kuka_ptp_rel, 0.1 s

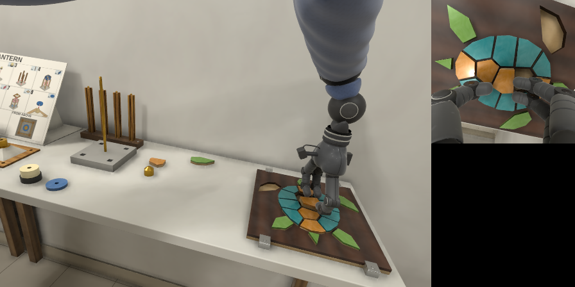R joints -4 104 -25 65 -69 24 74, 425 -1072 34, 0 0 -100, 99 -12 0, 35, tips 0 -30 159, 15 27 159, -15 28 160. Torso joints 639. Base. Camera -91 -711 409, 91 -13 -39, -9 -99 11

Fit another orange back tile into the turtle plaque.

PTP_REL {A1 -0.29, A2 -0.15, A3 0.33, A4 -0.32, A5 -0.10, A6 0.21, A7 0.02}
GRIP(19.6)
